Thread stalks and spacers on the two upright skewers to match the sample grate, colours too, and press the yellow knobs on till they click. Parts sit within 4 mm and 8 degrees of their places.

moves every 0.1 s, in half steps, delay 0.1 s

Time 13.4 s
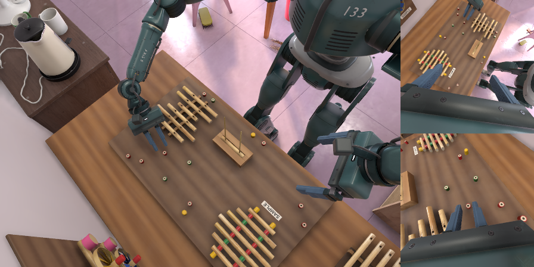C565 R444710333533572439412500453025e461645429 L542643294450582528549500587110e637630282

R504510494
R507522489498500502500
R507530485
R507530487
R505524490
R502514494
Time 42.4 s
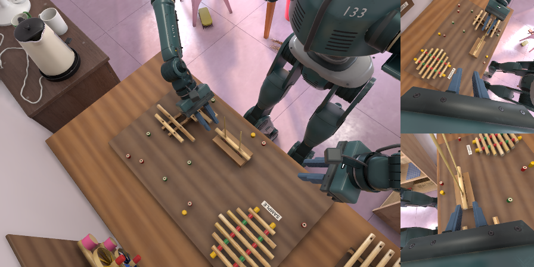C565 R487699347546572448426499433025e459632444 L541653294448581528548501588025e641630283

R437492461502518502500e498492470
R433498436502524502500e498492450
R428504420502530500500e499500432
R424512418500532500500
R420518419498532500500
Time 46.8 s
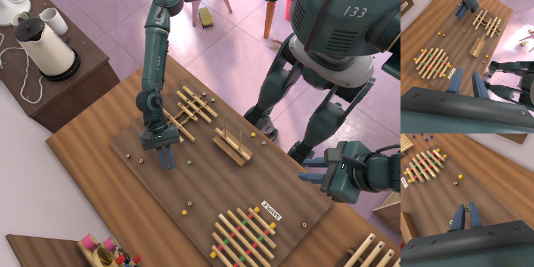C565 R455701314515571431403499478012e462634419 L541653294448581528548501588025e641629283

R575430538
R577432536
R578430534
R578430534
R577432536
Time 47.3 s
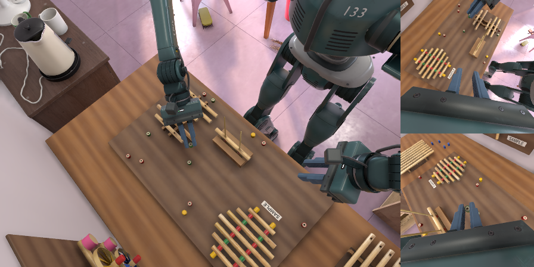C565 R475682325515571431403499478012e464609428 L541653294448581528548501588025e641629283

R577436536
R574440534
R564452529500500498500
R552466524
R535484517
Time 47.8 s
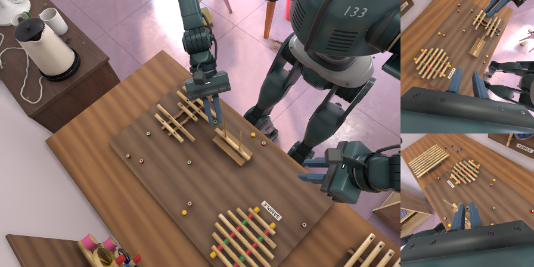C565 R494667334515571432403500478012e476584431 L541653294448581528548501588025e641629283

R521498508
R510504503
hold
hold
hold
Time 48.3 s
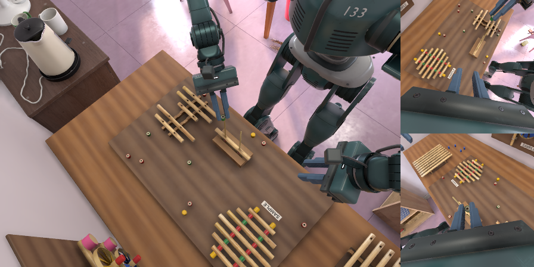C565 R498666336516571432403500477012e480579431 L541653294448581528548501588025e641629283

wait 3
R503500508e491508513
R507502517e490508519
R505510514e491510511
R504516506e486516501
R502516500e482522503
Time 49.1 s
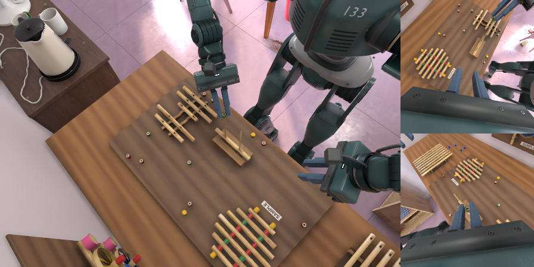C565 R499667338515571432403499477012e478581433 L541653294448581528548501588025e641629283

R500510500e481522507
Re490514505
hold
hold
hold
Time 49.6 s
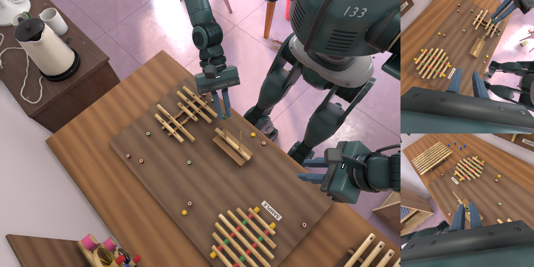C565 R499669338515571432403500478012e475585434 L541653294448581528548501588025e641629283

R500512500
R500526500
R500548500
R500566500e445604508
R500576500500500500500e452614504
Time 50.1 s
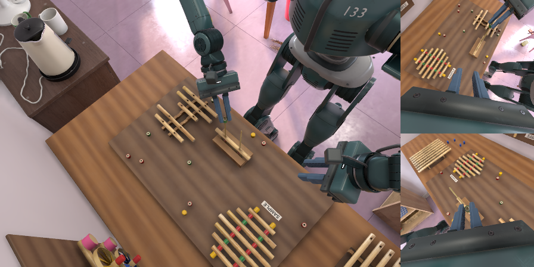C565 R499677338515571432403500477012e469594435 L541653294448581528548501588025e641629283

R498578500
R500576500
R502572500
R502562500e490576501
R502550500
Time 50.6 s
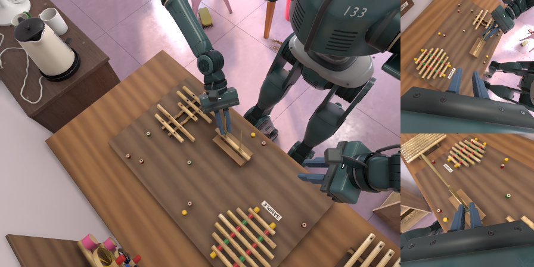C565 R499697338515571432403500478012e460620435 L541653294448581528548501588025e641629283

R500532502
R500518500
R500508500
R500504500
hold
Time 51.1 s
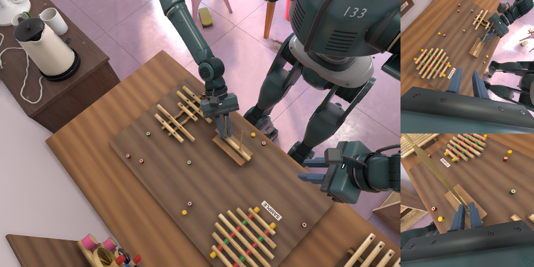C565 R499703338515571431402500478012e459629435 L541653294448581528548501588025e641630283

hold
hold
R500500500500500500513
hold
hold
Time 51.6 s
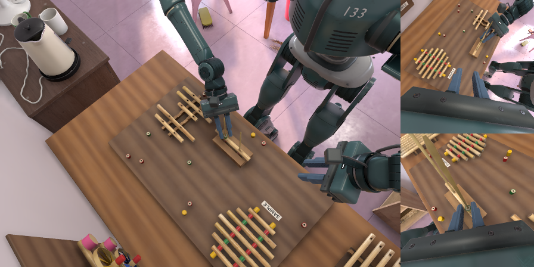C565 R499703338515571431402500478023e459629435 L541653294448581528548501588025e641630283

hold
R500494504 L494504502
R495482514500498500500e501490518 L483512507
R485468533502496500500e501474544 L465526513502500502500
R471456558502496500500e504462579 L442542523502502504500
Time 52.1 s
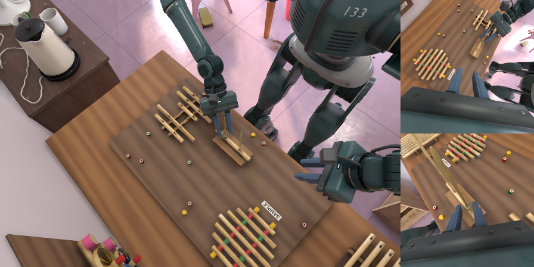C565 R498701340516571432403500477025e459628437 L538655295448581528548501588025e640630283

R458454579504494502500e512462605 L426556528502502504500
R451454588506492502500e523482620 L415560531502502504500
R449452586506492502500e532508625 L413562533504502504500
R447446582508490501500e539516617 L413562533504500504500
R446436572510492503500e537508587 L415562531502500506500
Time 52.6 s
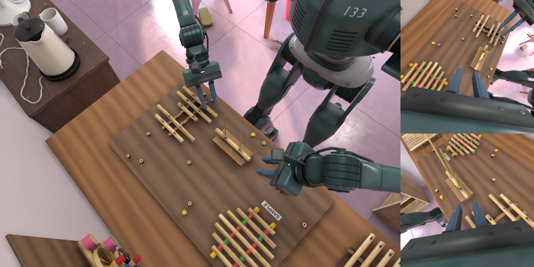C565 R486688361518574436404499471025e464623464 L517670302446578531550500587025e624635279

R448420554510492503500e529498559 L413562531502502506500
R449410534510494503500e518486529 L413562531504502506500
R455402516510494503500 L413566531
R459404509508492503500 L413562531502500506500
R463418509506488502500 L413562533502500506500
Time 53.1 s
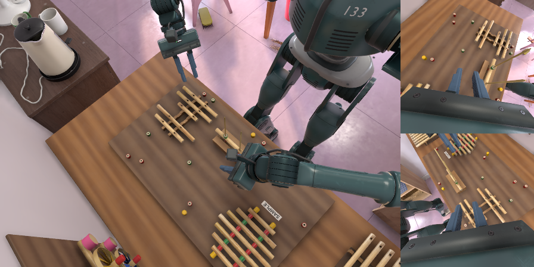C565 R473665372520580443406499465025e470622479 L494687311443575534551500586025e602643281

R471440512504488502500 L415564531502502506500
R481460511504490500500 L415564531502502504500
R489480507502494500500 L424560528502500504500
L436554523502500504500
L455542516502500504500
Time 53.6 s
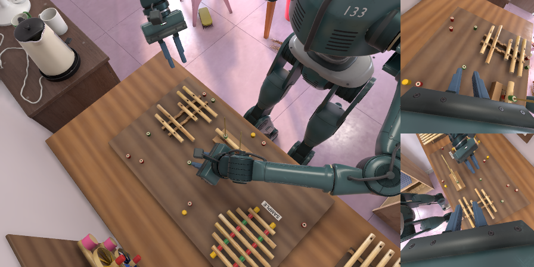C565 R467653375524582448410499457025e469619477 L473704319441572536552500585025e581654290

R500500500 L473528510
L488516503
L496508500
L500502500
hold
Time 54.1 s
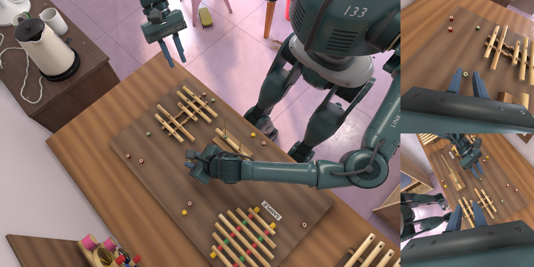C565 R467653375524582448409499458025e470619477 L467709321440571537552500585025e574658296

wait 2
L496512502
L492526503
L489534507
L489532507
L494526506
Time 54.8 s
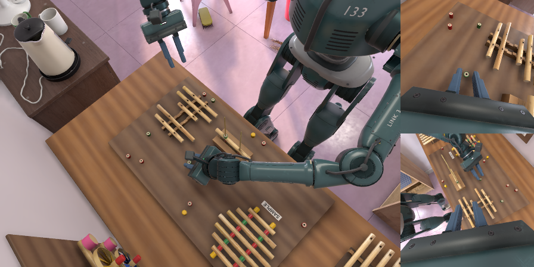C565 R467653375524582448409499458025e470619477 L466714322440571537552500585025e573661298

L496516502
L496506500
hold
hold
hold
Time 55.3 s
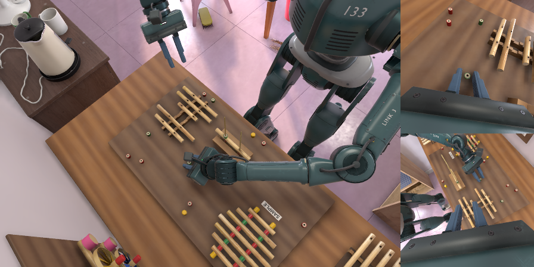C565 R467653375524582447409499458025e470619477 L465718322440571536552501585025e571663301

L502500500500500500475
hold
hold
hold
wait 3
L502496500
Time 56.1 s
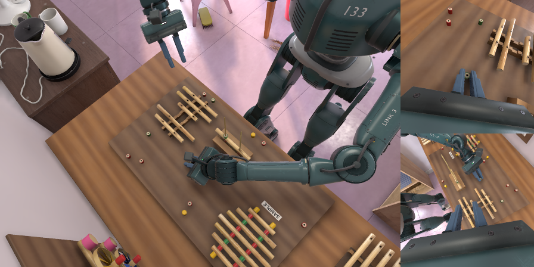C565 R467653375524582448409499458025e470619477 L465718322440571536552501585013e572663300

L504490498
L506484494
L519470489
L538450481
L556436474
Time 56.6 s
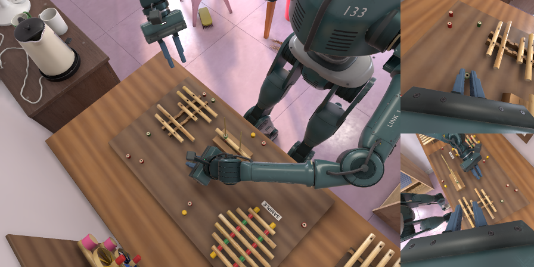C565 R467653375524582447409499458025e470619477 L468712321440571536552501585013e574661297

L568432471
L574434472
L574432474
L574430478
L572424484
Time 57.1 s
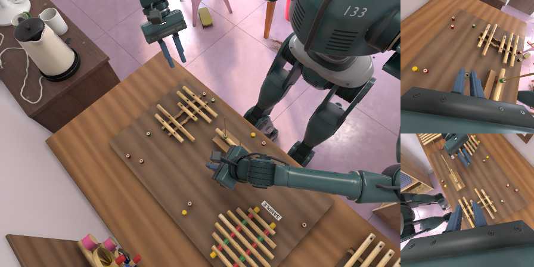C565 R467653375524582447409499458025e470619477 L487694314439571536552501585013e592651285

L569420495e564454477
L563418509
L558420523
L551426536
L543440544
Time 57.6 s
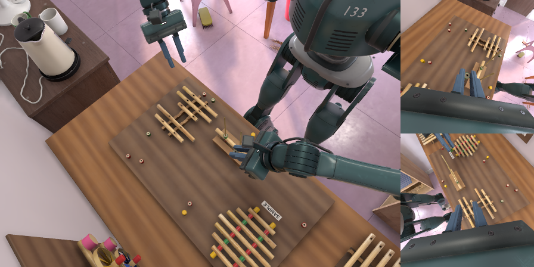C565 R467653375524582447409499458025e470619477 L504673316439571536552501585013e609641279

L533456545
L523476536
L512494523
L505504510
L502504504
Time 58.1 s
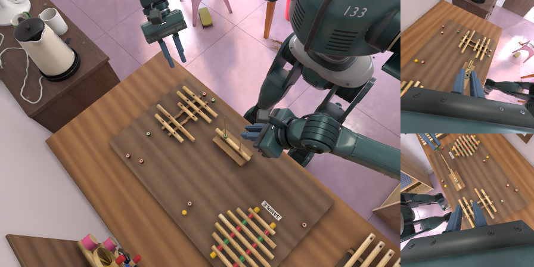C565 R467653375524582447409499458025e470619477 L511665325439571537552501585013e614636279

hold
hold
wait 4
L494500506
L487500511
L483502513
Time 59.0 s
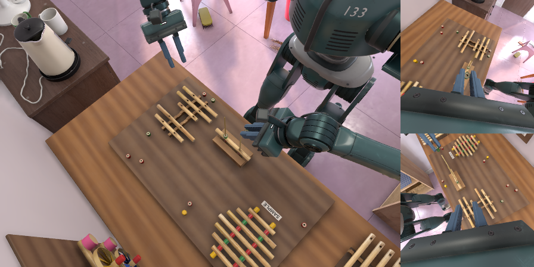C565 R467653375524582448409499458025e470619477 L510666326440571537553500585013e613636279

L483506513
L489512507
L498516504
L500514500
L500510498
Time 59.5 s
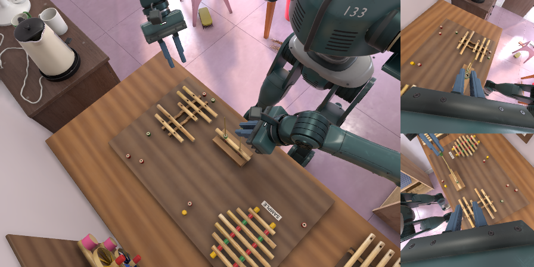C565 R467653375524582448409499458025e470619477 L507668328440571537553501585013e609637279

hold
L500502500
hold
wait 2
L500510500
L500526500
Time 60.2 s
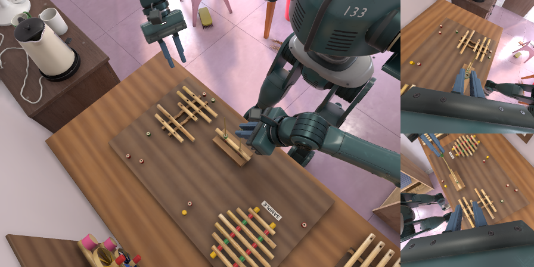C565 R467653375524582448409499458025e470619477 L507670328440571537553501585013e609638279

L500548500e504512500
L500566500e504524502
L500574500e502530504
L502578500
L502576500
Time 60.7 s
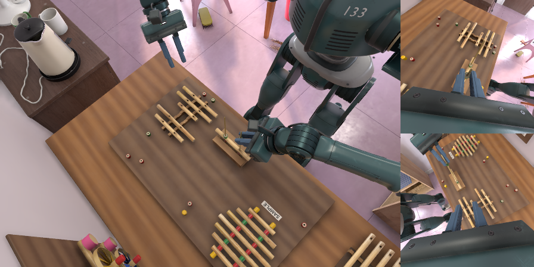C565 R467653375524582447409499458025e470619477 L507685328440571537553501585013e610643280

L500574500
L500562500
L500550500
L500532500
L500520500
